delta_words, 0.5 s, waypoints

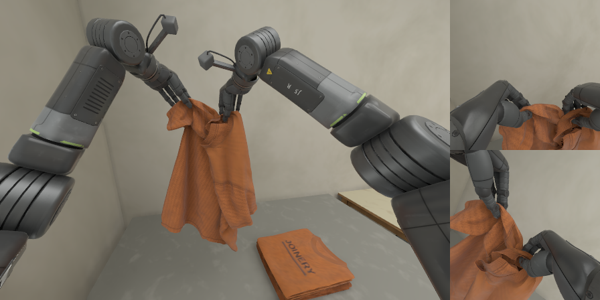R 1 28 505, -11 93 36, -27 -37 89, 0, tips 17 46 122, 21 63 125, 4 59 125, -13 55 120, -28 58 109. L -117 -20 504, 49 76 43, 21 37 -90, 0, tips 15 -38 125, 21 -52 126, 4 -51 126, -12 -47 122, -27 -49 109. Base. Head -5 15. Camera 728, 0 26 97, 100 0 0

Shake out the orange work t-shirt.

R right 1 tipaway 0 close 1t502520490i499483494m501493497r500500500l500500500 L right 0 tipaway 0t504468485i498520491m501509495r500500500l499500500 E500500
